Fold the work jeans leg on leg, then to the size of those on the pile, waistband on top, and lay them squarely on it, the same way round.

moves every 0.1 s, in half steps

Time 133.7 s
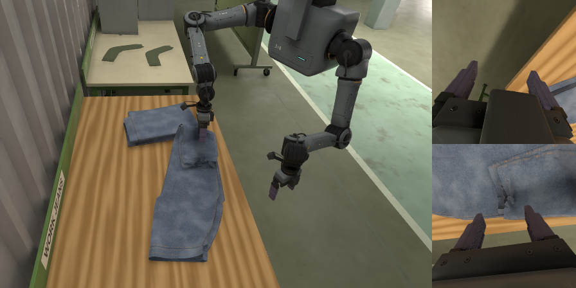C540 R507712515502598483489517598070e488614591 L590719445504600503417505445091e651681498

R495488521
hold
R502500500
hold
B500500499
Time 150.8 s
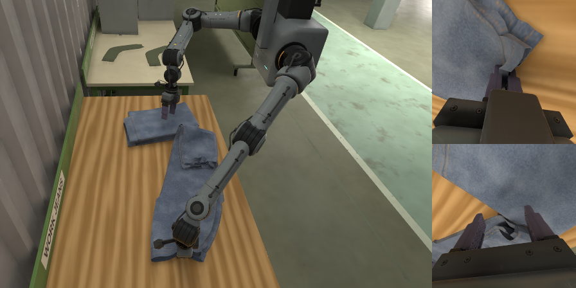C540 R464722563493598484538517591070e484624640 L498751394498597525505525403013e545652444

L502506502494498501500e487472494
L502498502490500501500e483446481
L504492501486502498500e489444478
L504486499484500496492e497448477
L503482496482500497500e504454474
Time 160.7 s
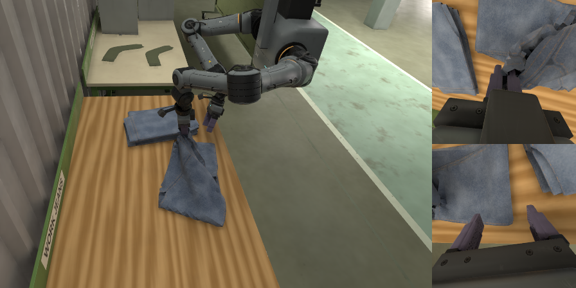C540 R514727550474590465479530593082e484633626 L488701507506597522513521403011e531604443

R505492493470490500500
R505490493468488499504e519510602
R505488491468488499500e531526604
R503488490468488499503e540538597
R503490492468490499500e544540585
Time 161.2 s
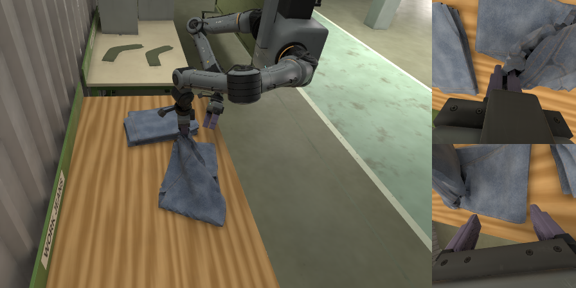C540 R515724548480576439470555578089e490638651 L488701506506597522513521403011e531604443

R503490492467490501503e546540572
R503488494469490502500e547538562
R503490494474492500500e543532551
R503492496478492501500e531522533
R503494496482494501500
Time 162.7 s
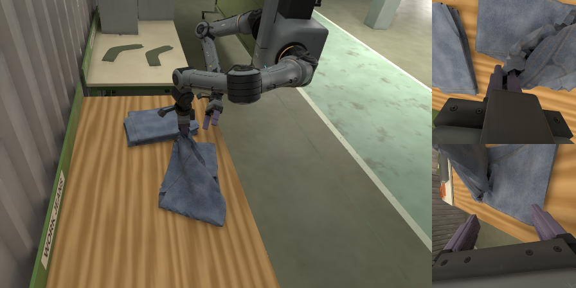C540 R516722546485557419464573558092e502648667 L488701507506597522513521403011e531604443

L497520522502500502500
L498524524502500502500
L498526526502500502500
L498530528502500502500
L498532528504500503500
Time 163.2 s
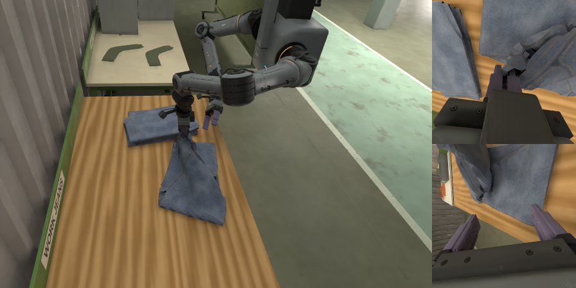C540 R516722547485557419464573558092e502648667 L487708514504597523512523403011e527609446

L498534530
L498536530502500502500
L498540530503500505500
L498540530
L498542530504498501500
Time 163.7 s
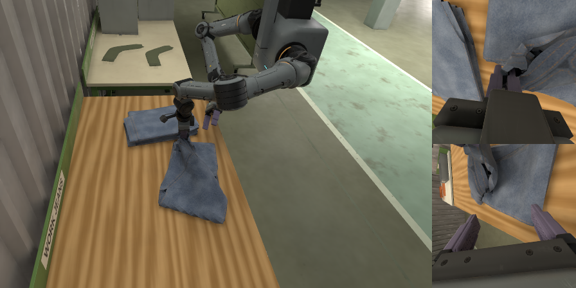C540 R516722546485557419464573558092e502648667 L486719522502597526512525404011e523616451

L498542530
L498542526504500501500
L498542524
L499542522
L497538520
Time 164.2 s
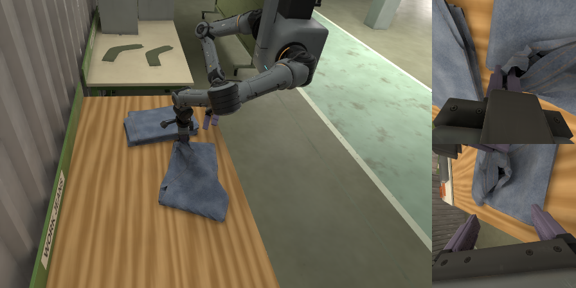C540 R516722546485557419464573558092e502648667 L486731529502596528512527405011e520625457

L497536518
L498534514
L498532512
L499528510e496514514
L501522508e496510512
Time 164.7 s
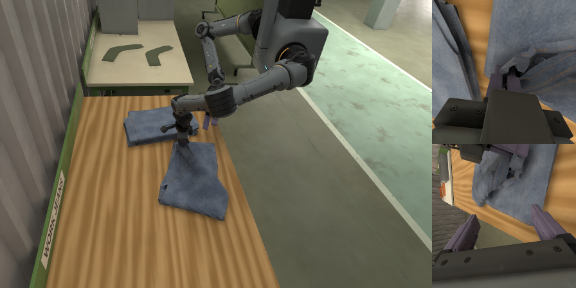C540 R516722546485557419464573558092e502648667 L485740532502596528512527405011e518631462

L501514506e499506506
L499504504502500500500
hold
hold
hold
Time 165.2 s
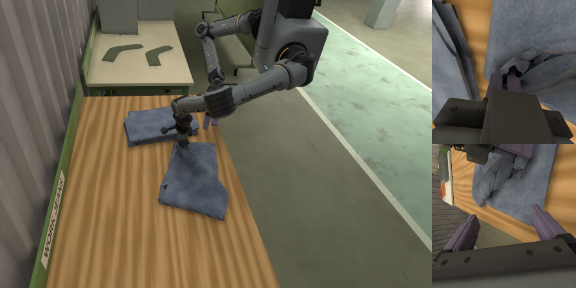C540 R516722546485557419464573558092e502648667 L485742533502596528512528405011e518632463

hold
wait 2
L500500500498500500513
L500500502496500499525
L499500504494500499500
L499498504492500499533
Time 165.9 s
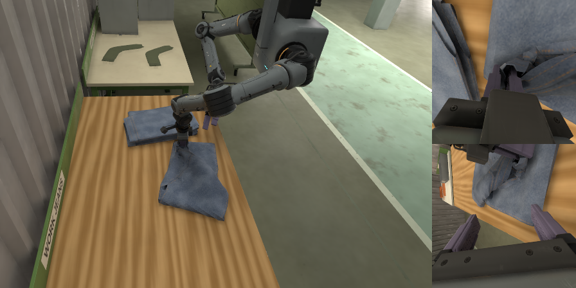C540 R516722546485557419464573558092e502648667 L485742533502597526513525404023e517631464

L499498504490502501500
L497496504490502501500
L499492504494500499500
L499486504496500499500
L500478500494500499500
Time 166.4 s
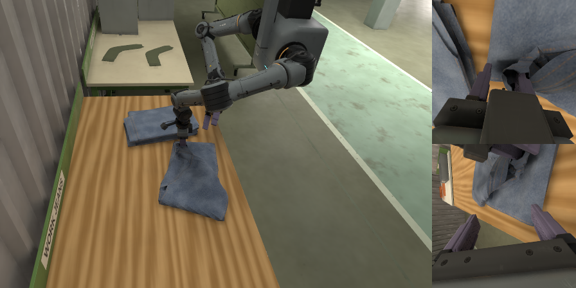C540 R516722547485557419464573558092e502648667 L485740534503598519512518402044e514629468

L498470500494500499500
L498464498494500501500
L501460496494500501500
L499456494494500501500
L497456491494500501508
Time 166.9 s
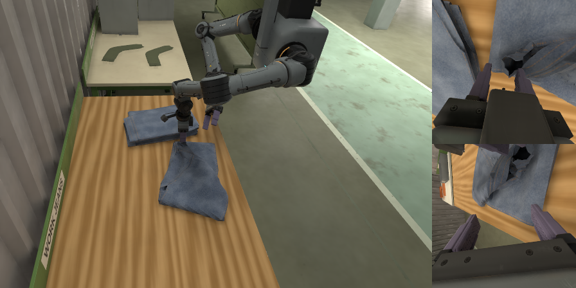C540 R516722547485557419464573558092e502648667 L485730533502599513512513402044e513623468

L498454490494500501500
L496454485493500503517e501462492
L497454477493500503500e501460490
L498454471495500503514
L497456465495500503500
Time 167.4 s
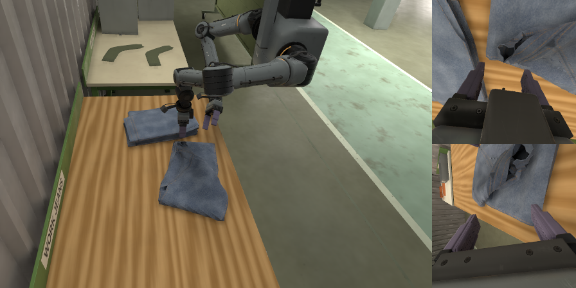C540 R516722547485557419464573558092e502648667 L484717528499600508512508401069e514613465

L496456459495500503508
L497458455495500503500
L497462453495500503507
L497466449493500503500
L497470449495500503506
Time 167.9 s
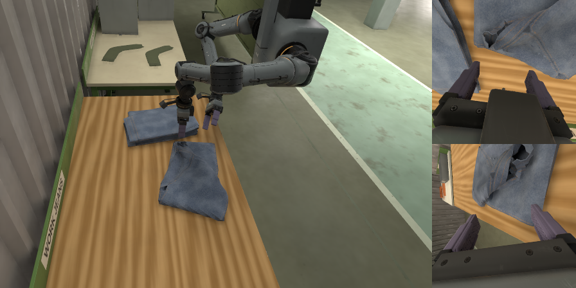C540 R516722547485557419464573558092e502648667 L483706516495600503512503401084e520605456

L499474451496500501500
L497478453496500501504
L498482459
L499486465498500502500e516484484
L499492480
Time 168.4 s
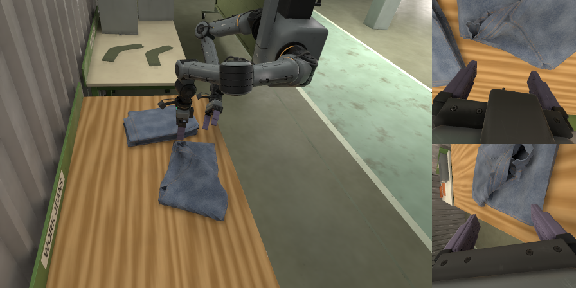C540 R516722547485557419464573558092e502648667 L483700504493600500511501401094e526600449

hold
L500500500
hold
L502502500500502500500
L510504503498506500500
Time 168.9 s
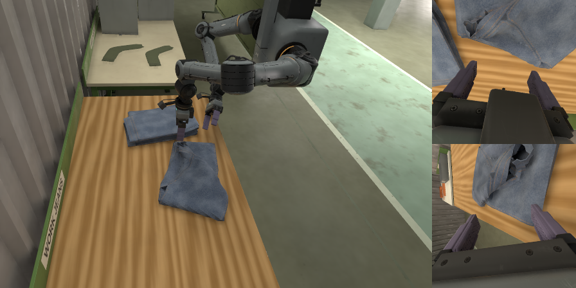C540 R516722547485557419464573558092e502648667 L483700503493600500511501401094e526600449

L519508507496510499500
L529512510496514499500
L533516511496518499500
L533520511494520499500
L533524511494522499500
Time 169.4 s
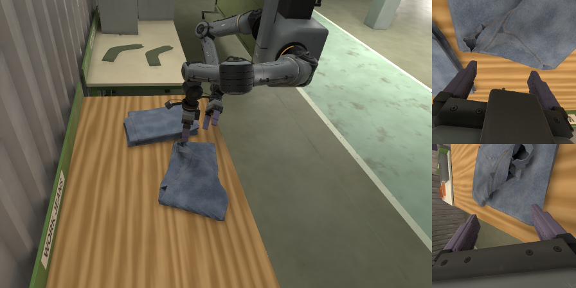C540 R516722546485557419464573558092e502648667 L490703505493600497496496400094e525601450

L534530513494524497500
L535536511494526497500
L529540510494526499500
L525544508494526499500
L521546507494526497500
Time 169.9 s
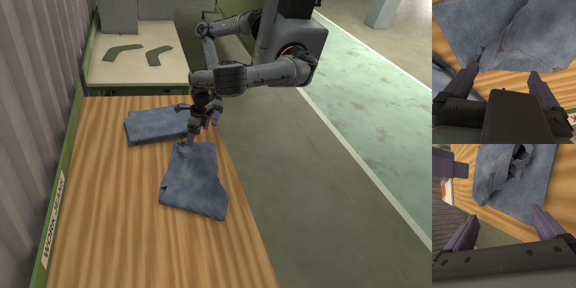C540 R516722547485557419464573558092e502648667 L498713508494600492472491404094e521606454

L518548505492526497500e480520527
L512548504492526499500
L506550501494524499500
L504552499496514499500
L500552498
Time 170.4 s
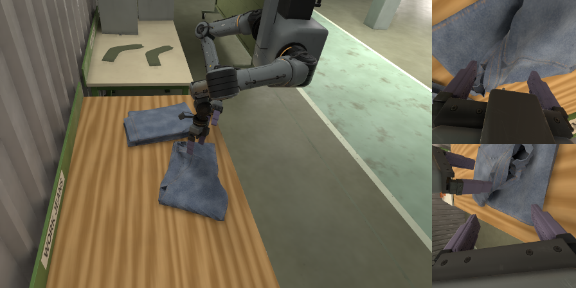C540 R516722547485557419464573558092e502648667 L501727509493599488452486413094e517614460

L500552498500502502500
L498550498
L498546498498500502500e501540504
L498538500e501534506
L500522500
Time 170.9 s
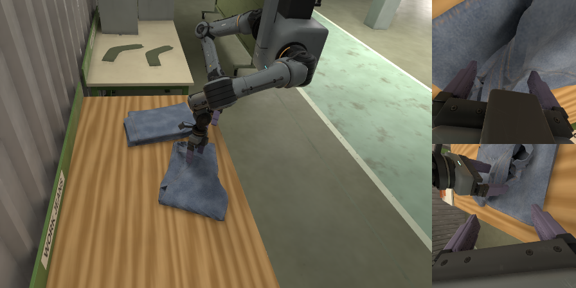C540 R516722547485557419464573558092e502648667 L501741508492599486452484414094e517624462

hold
hold
hold
L500500500500500500488
L498500500
Le505510493
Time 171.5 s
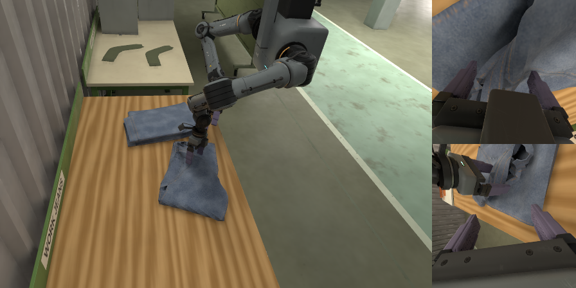C540 R516722547485557419464573558092e502648667 L501741508492599487452484414094e517624462

hold
hold
hold
L500500500500500500490
L498500498
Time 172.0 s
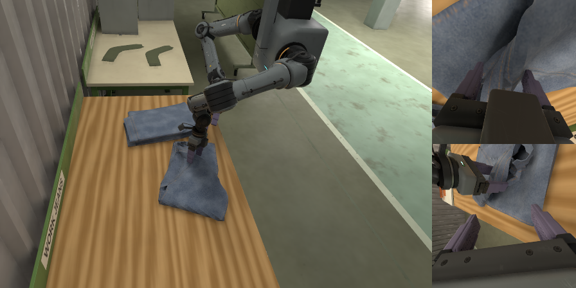C540 R516722547485557419464573558092e502648667 L501741508492599487452484414072e517626461

L499500496500500500490
L497500495
L497500495500500500490
L497500495
L499500496500500500490
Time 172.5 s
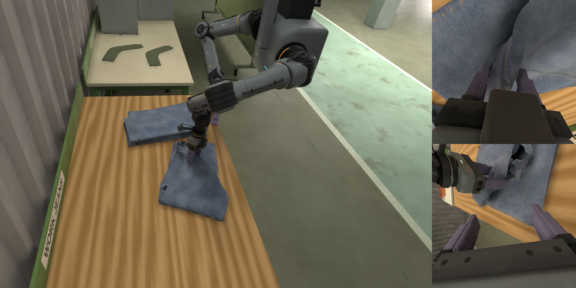C540 R516722547485557419464573558092e502648667 L500741507492599487452484414045e518626461

L499500496
L497500495500500500490
L497502495
L499502496500500500490
L499500496
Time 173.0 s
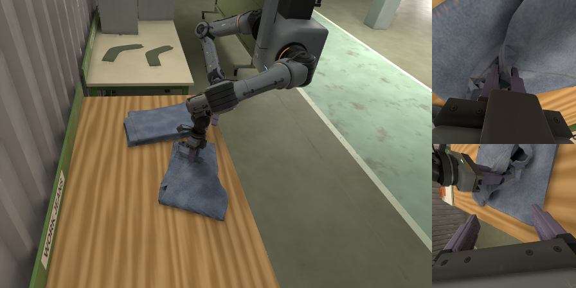C540 R516722547485557419464573558092e502648667 L500742506492599486452484414021e518625460

L497500495500500500490
L497500495
L499500496
hold
hold
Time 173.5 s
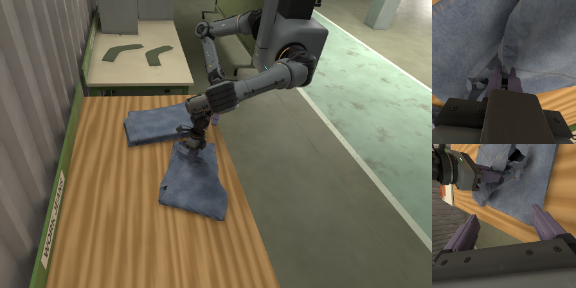C540 R516722547485557419464573558092e502648667 L499742505492599486452484414013e518625459

L500500500500500500493
L500500498500500500493
hold
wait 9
L498500500
hold
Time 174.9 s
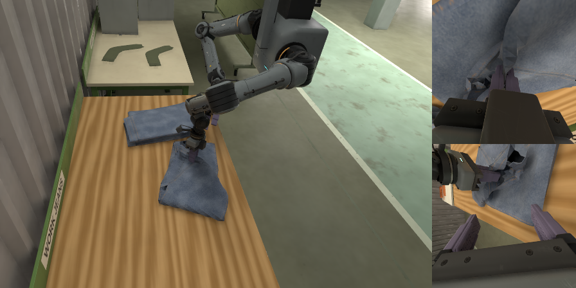C540 R516722547485557419464573558092e502648667 L499742504492599486452484414007e519625459

hold
hold
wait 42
L500490500502498500500
L500480502502498498500
L496474501502498498500
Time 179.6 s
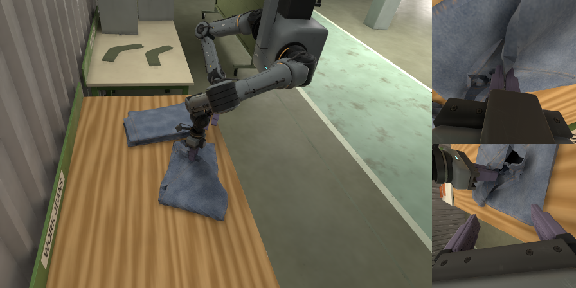C540 R516722546485557419464573558092e502648667 L499739505493599487453486413007e519624458

L494472501504498499500
L494468501505496497500
L492464501505496497500
L490462501504494499500
L486462500504490499500
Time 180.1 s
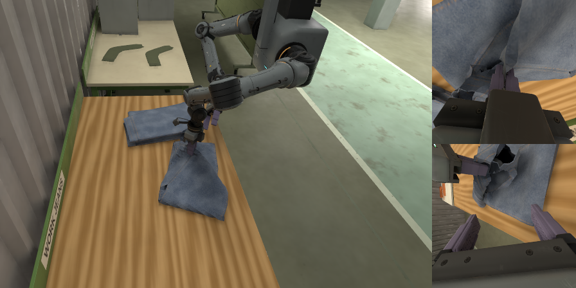C540 R516722547485557419464573558092e502648667 L496729505495599491457490410007e521618455

L482460499507488497500
L478458499507486497500
L472458496507486497500
L470460496505486497500
L466460495506484499500
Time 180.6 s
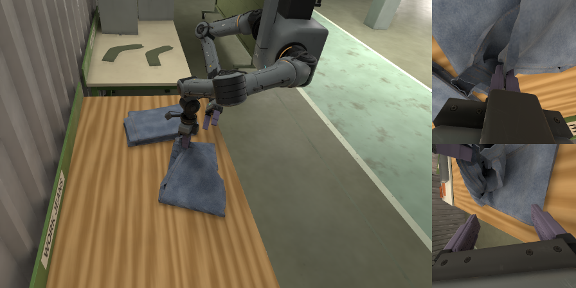C540 R516722547485557419464573558092e502648667 L489718504498600496469496405007e522612452

L464464497506484499500
L464468495507484497500e500480502
L464472497507484497500
L462476496506484499500
L464480499504484501500
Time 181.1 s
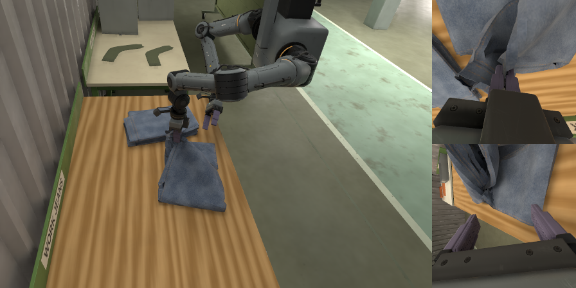C540 R516722547485557419464573558092e502648667 L480711503500600502482502402007e523608451

L464482499504484501500
L464484501506484499500
L465486501506484499500
L467488501504486501500
L469490502504488501500
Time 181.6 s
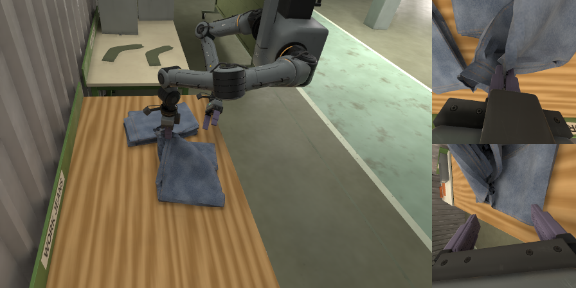C540 R516722547485557419464573558092e502648667 L470707502500600506498506400007e521608453

L470492500504488501500
L472494500504490501500
L478496501504492501500
L488498500
hold
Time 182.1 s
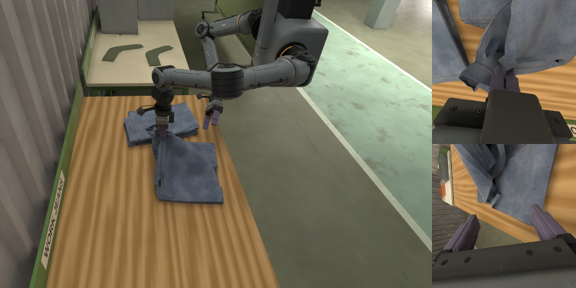C540 R516722547485557419464573558092e502648667 L465706502499600509505509401007e520609455

hold
hold
hold
hold
hold
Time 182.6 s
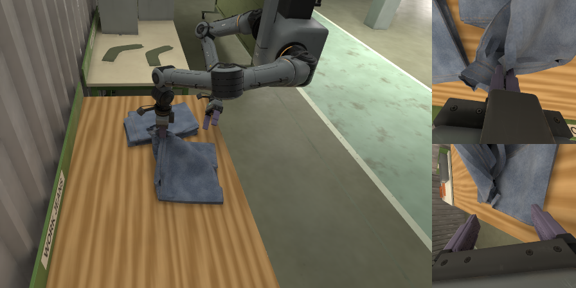C540 R516722547485557419464573558092e502648667 L465706502499600509505509401007e520609455

hold
hold
hold
hold
hold
R494498497498506500500
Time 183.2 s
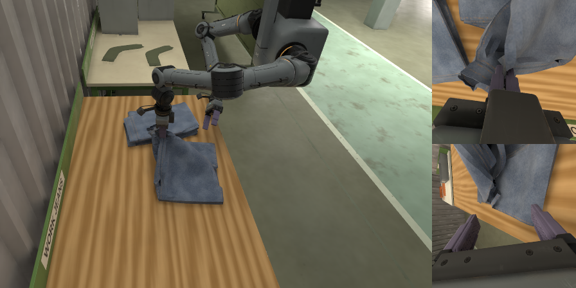C540 R516722547485557419464573558092e502648667 L465706502499600509505509401007e520609455

R490498497498512500500
R486498496498518500500
R482496495498522500500
R481496495498524502500
R479496495498526502500
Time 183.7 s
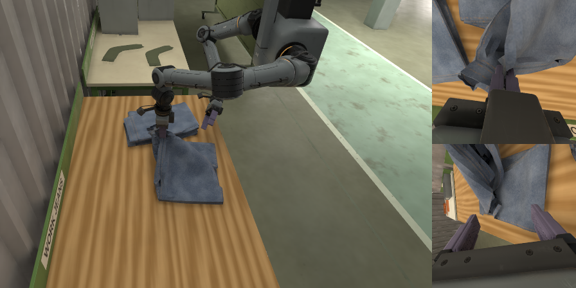C540 R512721545472556422474574562092e505653666 L465706502499600509505509401007e520609455

R479496495498528502500
R479496495498528502500
R479496495498528500500e510534475
R478496497498528500500
R480496497498524502500
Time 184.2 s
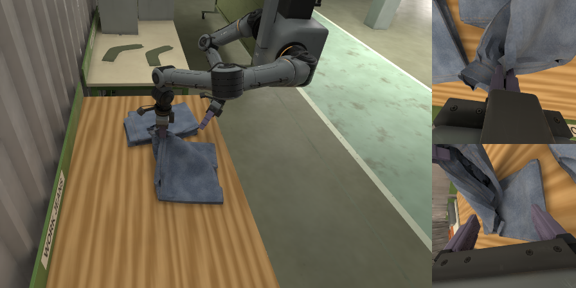C540 R507720544452554431491575565092e508663661 L465706502499600509505509401007e520609455

R482496497498522502500
R484496498498520502500
R488498496500516500500
R494500499500510500500
L498498502
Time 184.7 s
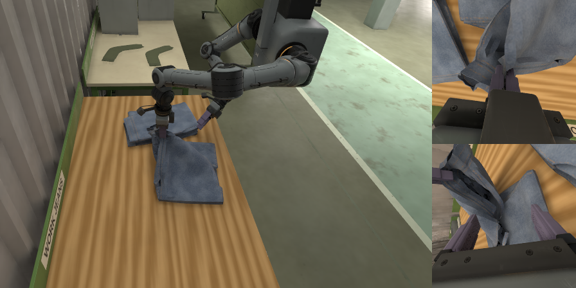C540 R503719543441553439501576565092e512670655 L465706502499600509505509401007e520609455

hold
hold
hold
hold
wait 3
R489498494499494504500
